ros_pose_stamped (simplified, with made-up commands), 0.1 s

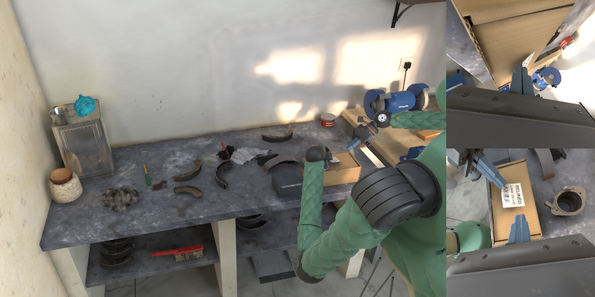R 771 -261 161, 16 69 -71, 98 -20 3, 0. L 759 -126 126, 40 -68 -61, 74 -15 65, 0. Base. Camera -414 845 1209, 78 -28 -57, -36 -93 -4
right_pose: {position: {x: 0.7713, y: -0.2607, z: 0.1611}, orientation: {x: -0.711, y: -0.589, z: -0.306, w: 0.230}}
right_gripper: {position: 0.0000}
left_pose: {position: {x: 0.7588, y: -0.1263, z: 0.1263}, orientation: {x: 0.759, y: 0.480, z: -0.015, w: 0.440}}
left_gripper: {position: 0.0000}
base: {forward: 0.0000, left: 0.0000, turn_left: 0.000}

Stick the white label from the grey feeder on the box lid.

right_pose: {position: {x: 0.7712, y: -0.2612, z: 0.1609}, orientation: {x: -0.711, y: -0.589, z: -0.306, w: 0.231}}
left_pose: {position: {x: 0.7579, y: -0.1263, z: 0.1171}, orientation: {x: 0.761, y: 0.498, z: -0.043, w: 0.413}}
left_gripper: {position: 0.0001}
base: {forward: 0.0000, left: 0.0001, turn_left: 0.000}
